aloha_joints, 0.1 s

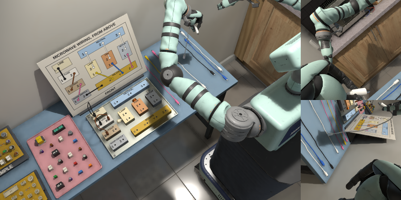R joints 68 63 -42 97 101 -73 -21, 591 -206 236, 51 -17 -84, 24 97 -4, 11, tips 13 23 104, 13 56 105, 5 37 63. L joints 89 33 -40 66 141 -113 5, 523 28 300, -15 0 -99, -1 100 0, 1, tips 12 -29 104, 14 -48 105, 6 -38 52. Torso joints 271. Base. Camera -122 666 1289, 42 -23 -88, -58 -81 -6
[1.549, 0.580, -0.706, 1.154, 2.468, -1.977, 0.084, 0.01, 0.012, -0.029, 0.104, 0.014, -0.048, 0.105, 0.006, -0.038, 0.052, 1.189, 1.101, -0.730, 1.699, 1.762, -1.269, -0.363, 0.13, 0.013, 0.023, 0.104, 0.013, 0.056, 0.105, 0.005, 0.037, 0.063, 0.271, 0.000, 0.000, 0.000]

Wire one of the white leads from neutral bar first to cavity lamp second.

[1.582, 0.612, -0.713, 1.198, 2.491, -1.970, 0.117, 0.00, 0.013, -0.040, 0.101, 0.015, -0.038, 0.101, 0.006, -0.038, 0.052, 1.217, 1.130, -0.721, 1.733, 1.777, -1.282, -0.336, 0.13, 0.013, 0.023, 0.104, 0.013, 0.056, 0.105, 0.005, 0.037, 0.063, 0.246, 0.000, 0.000, 0.000]
